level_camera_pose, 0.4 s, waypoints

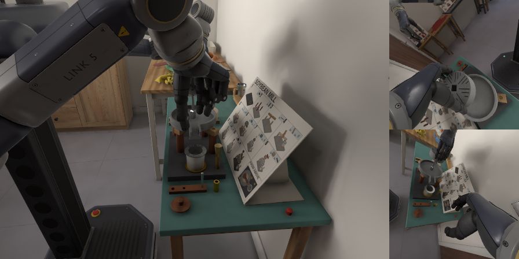R 0 202 392, 0 100 0, 49 0 87, 54, tips 15 12 124, 23 81 126, 6 81 125, -10 40 66, -21 39 60. L -10 270 797, 0 100 0, 17 0 98, 94, tips 15 8 124, 21 -100 125, 4 -101 125, -13 -95 122, -28 -105 102. Base. Camera 1301, 0 51 86, 100 1 0
R500550348500600500549500587054t500500500i500500500m500500500r500500500l500500500 L498567449500600500517500598094t500500500i500500500m500500500r500500500l500500500 B500500500

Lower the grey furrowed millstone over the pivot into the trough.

R500550348500600500549500587053l500500499 L497568450503600501519499598079t501455501i498526502m500515499r501507501
